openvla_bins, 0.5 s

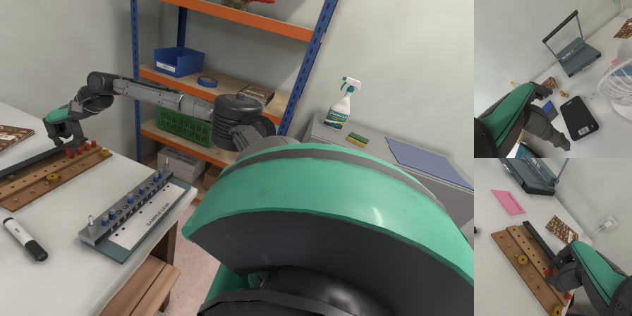R -456 -31 592, -26 80 54, -96 -20 -17, 1, tips 15 34 124, 16 56 125, 7 43 73, -10 40 64, -21 39 58. L -480 97 -161, -22 81 55, 93 35 -15, 96, tips 15 12 123, 21 -106 124, 4 -106 125, -13 -107 122, -28 -104 102. Base. Head -72 30. Camera 1226, 22 -81 -55

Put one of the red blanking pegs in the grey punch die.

217 151 122 128 128 128 0 127 129 128 127 128 129 128 128 125 128 128 125 128 128 126 128 128 128 128 128 128 255 128 128 128 128 128 128 128 128 128 128 128 128 128 128 128 128 128 128 128 128
